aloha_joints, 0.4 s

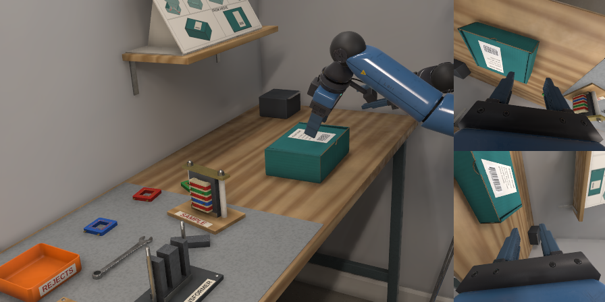R joints -42 -29 123 119 47 -24, 425 -99 168, 95 -1 -30, 30 0 95, 40. L joints 2 -6 130 15 -98 6, 459 173 171, 42 -24 -87, 1 97 -26, 59. Torso joints 722. Base. Camera -18 1350 595, 50 -79 -36, -86 -51 -7
[0.037, -0.104, 2.264, 0.260, -1.713, 0.106, 0.63, -0.731, -0.503, 2.146, 2.075, 0.822, -0.413, 0.43, 0.722, 0.000, 0.000, 0.000]

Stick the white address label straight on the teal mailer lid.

[0.039, -0.103, 2.263, 0.261, -1.713, 0.105, 0.63, -0.732, -0.503, 2.147, 2.075, 0.824, -0.413, 0.43, 0.722, 0.000, 0.000, 0.000]
